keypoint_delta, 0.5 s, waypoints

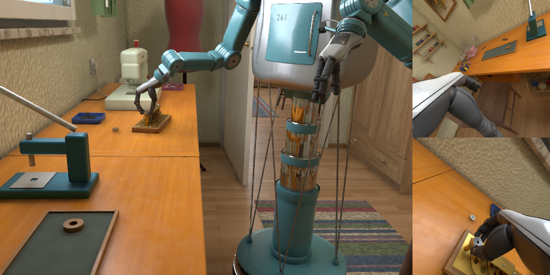R -229 328 1427, 0 100 -1, -98 0 21, 18, tips 15 29 125, 24 62 125, 6 62 125. L 280 143 836, 0 100 0, 60 0 80, 96, tips 15 12 123, 21 -106 124, 4 -106 125. Base. Camera 413, 1 29 96, 100 -2 0

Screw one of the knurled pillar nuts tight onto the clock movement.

R499501498469499488532499518t503515496i499494498m500496498 L499500500 B500500499
